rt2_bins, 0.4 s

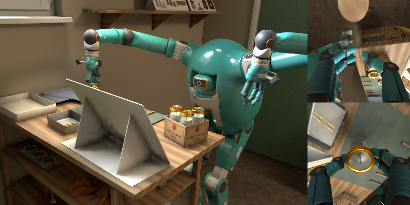R 613 -295 162, 1 0 -100, -77 -64 0, 46, tips 0 -30 145, 12 32 146, -12 34 147. L 320 370 216, -7 -16 -98, 99 -9 -6, 12, tips 0 16 146, 12 -14 146, -12 -14 146. Base. Camera 1279 912 546, -63 -71 -32, -76 65 4

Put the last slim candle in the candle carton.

0 97 182 170 128 128 128 193 128 128 128 128 128 128 128 128 128 128 128 128 128 128 128 231 128 128 128 128 128 128 128 128 128 128 128 128
